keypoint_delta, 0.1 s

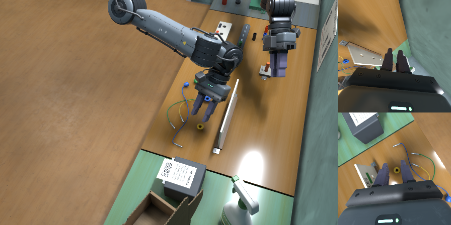R 78 805 607, -38 81 -45, -76 0 65, 34. L 325 721 703, -1 71 -71, 44 -63 -64, 16. Camera 888, -2 79 61, 100 3 0

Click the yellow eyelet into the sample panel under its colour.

R500511500 L500500500
